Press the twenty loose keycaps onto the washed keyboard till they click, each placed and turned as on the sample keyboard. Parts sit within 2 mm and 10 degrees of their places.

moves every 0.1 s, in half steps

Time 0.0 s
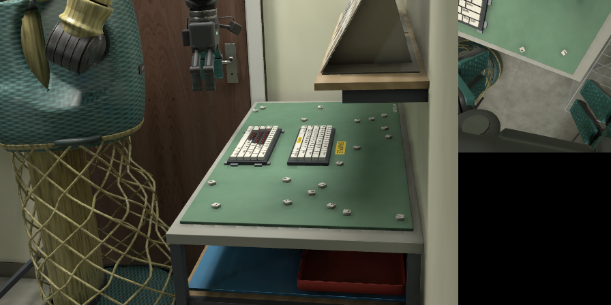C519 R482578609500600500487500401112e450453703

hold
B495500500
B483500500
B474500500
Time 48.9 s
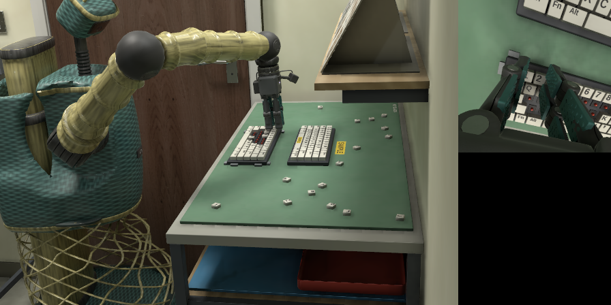C519 R524634709506600497479499402026e443560620

hold
R500500500500500500474
hold
hold
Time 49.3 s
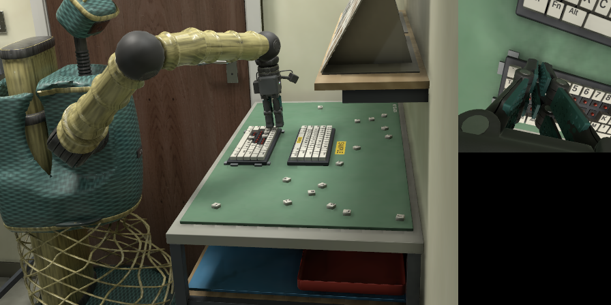C519 R524634709506600497479499402000e443560620

hold
R498502501
R498508501
R500516500e505510497
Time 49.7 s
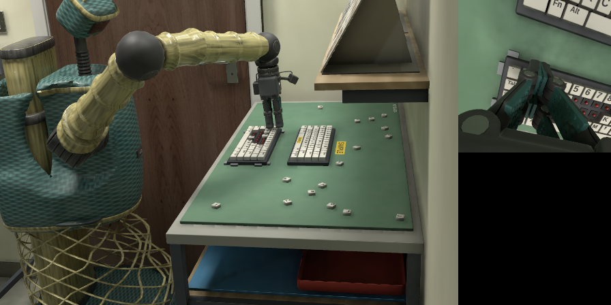C519 R524635709506600497479499402000e443560620

R501522502e507512495
R500524500e507510495
R500532500
R501536502
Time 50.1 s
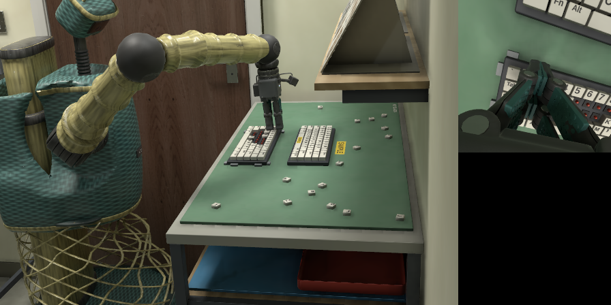C519 R524636709506600498479499402000e444562619

hold
hold
R500504500
R501474497501502497524e487492499
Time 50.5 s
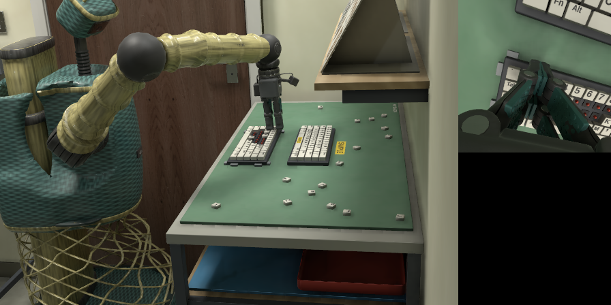C519 R524635709505600498479499402000e444561620

R500452483501512497500e478488493
R499444464499524498500e469484487
R502458428500544500500e457488473
R503474396501560502500e447496461
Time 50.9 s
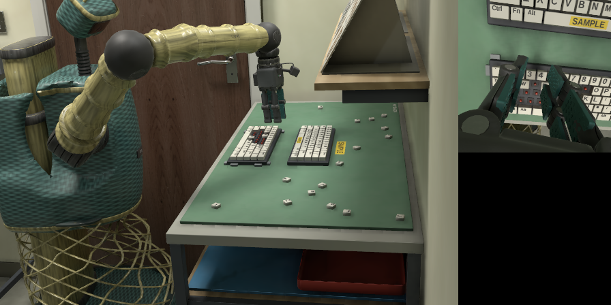C519 R525626697505600497456499410030e437559616

R503486377501568502500e442504455
R500496374499570503500e445510455
R501500375499570503500e447512459
R500500374501570502500e448512460
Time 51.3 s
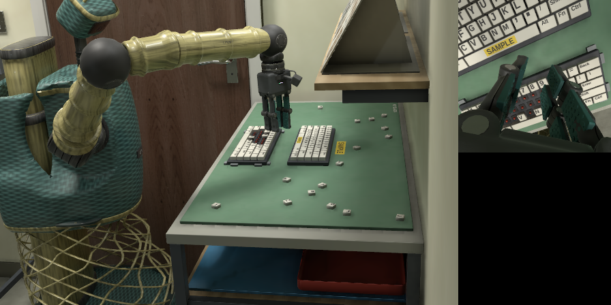C519 R525625670501600496417499444030e425561607

R499500375501572502500e449514462
R498500377501572502500e453514467
R498502380501570502500e457516469
R498502380500570500500e459516472
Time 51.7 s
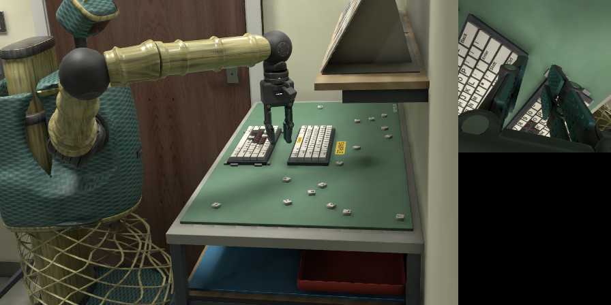C519 R524625643499600498400499494030e414565599

R498510380500572500500e462518473
R497520383500570500500e467522474
R499530393500566500500e474522477
R499536411500560500500e479520480
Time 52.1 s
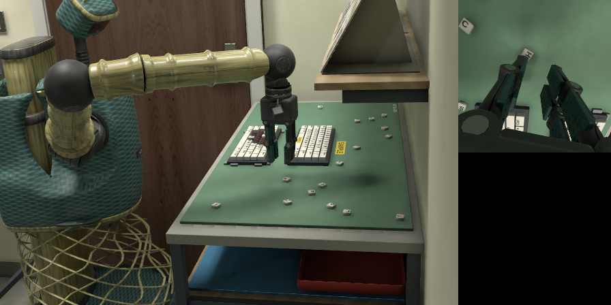C519 R523629621498600500408499539030e407570593

R500530440500544500500e486514487
R499518467499526498500e493508493
R500506486
R501500497497502499500
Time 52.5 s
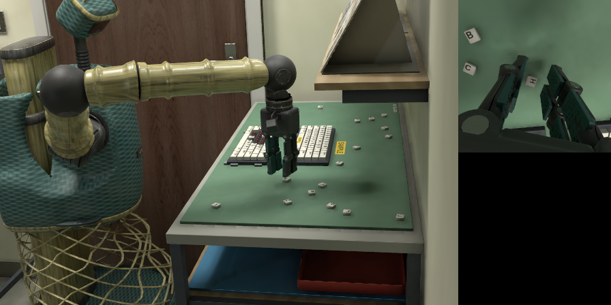C519 R523634612499600500419499559030e405572591

hold
hold
R499498503500500500500
R499500503
R499508503500502500500
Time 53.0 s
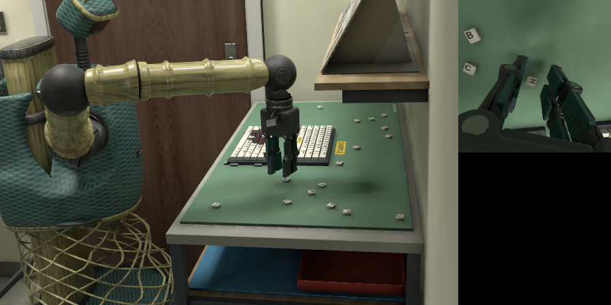C519 R523634612499600499419499559030e405572591

R501516502
R501524502500504500500
R499526503
R499520503500502500500
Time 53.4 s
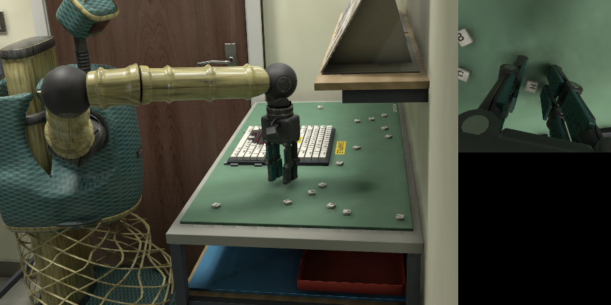C519 R523638612499600499421499561030e405572591

R500512500
hold
hold
R499498503500500500481
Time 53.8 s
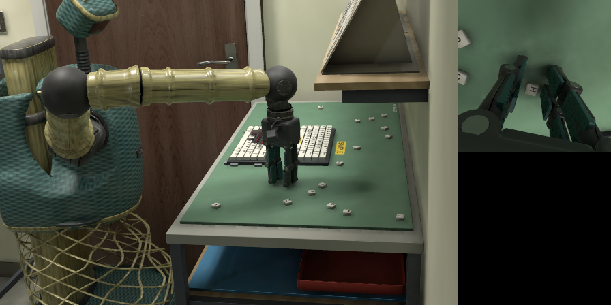C519 R523640612499600500421499561030e405573590

hold
hold
hold
hold
R500498500500500500494
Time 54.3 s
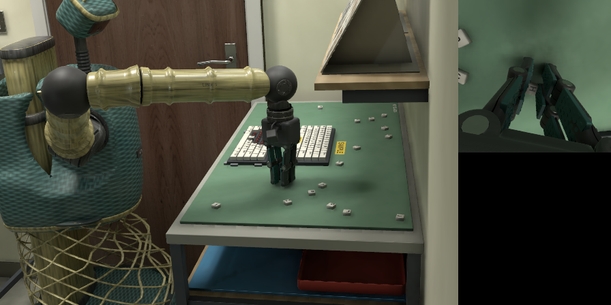C519 R523640612499600500421499561016e406573590

hold
hold
R499500503
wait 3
R499498503
hold
hold
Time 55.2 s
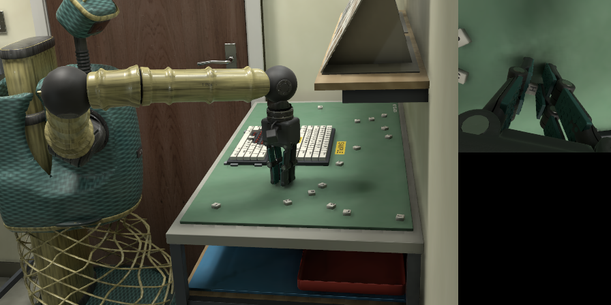C519 R523640612499600500421499561016e406573590

hold
R499484503500498500500e500502500
R499468506500492500500e498498501
R500454517500470500500e501492504
